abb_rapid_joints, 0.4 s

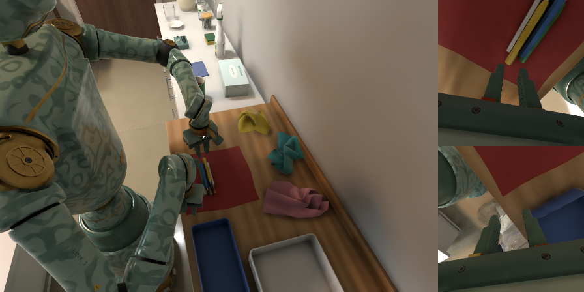R joints 39 47 -52 130 105 -133 43, 334 -205 74, 0 0 -100, 95 -30 0, 35. L joints 76 15 -91 96 103 -104 44, 416 17 62, 0 0 -100, -94 -35 0, 22. Torso joints 357. Base. Camera 371 -551 767, 12 63 -77, 98 -20 -1
T_ROB_R: MoveAbsJ [39.2,46.8,-52.4,130.4,105.5,-132.8,42.6], vmax, fine, tool0;
T_ROB_R: g_MoveTo 34.9;
T_ROB_L: MoveAbsJ [76.2,15.3,-91.3,96.0,102.9,-103.8,44.5], vmax, fine, tool0;
T_ROB_L: g_MoveTo 21.7;
Set_torso [357.4];
Set_base [0.0,0.0,0.0];

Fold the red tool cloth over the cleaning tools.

T_ROB_R: MoveAbsJ [41.7,45.7,-56.2,129.4,104.0,-130.8,60.2], vmax, fine, tool0;
T_ROB_L: MoveAbsJ [77.5,16.8,-94.0,100.4,102.8,-102.3,63.9], vmax, fine, tool0;
T_ROB_L: g_MoveTo 26.5;
Set_base [0.3,-0.2,0.0];
